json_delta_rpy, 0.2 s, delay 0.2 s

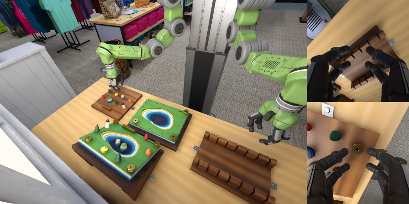R 415 -423 49, 0 0 -100, -95 -32 0, 36, tips 19 -26 146, 18 26 147, -18 26 147, -18 -26 146. L 455 383 146, 0 -1 -100, 65 76 0, 31, tips 18 24 146, 18 -24 147, -18 -23 147, -18 24 147. Base. Camera 873 235 622, -55 -44 -71, -54 83 -10

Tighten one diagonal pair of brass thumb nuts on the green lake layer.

{"right": {"position": {"x": -0.2, "y": 0.0, "z": -2.7}, "grip": 0.21, "thumb": {"thumb_x": 0.0, "thumb_y": 3.0, "thumb_z": 0.0}, "index": {"index_x": 0.0, "index_y": -3.0, "index_z": 0.0}, "middle": {"middle_x": 0.0, "middle_y": -2.0, "middle_z": 0.0}, "ring": {"ring_x": 0.0, "ring_y": 3.0, "ring_z": 0.0}}, "left": {"position": {"x": 23.7, "y": -40.6, "z": 1.0}, "rotation": {"roll": 0.0, "pitch": 0.1, "yaw": 20.8}}}
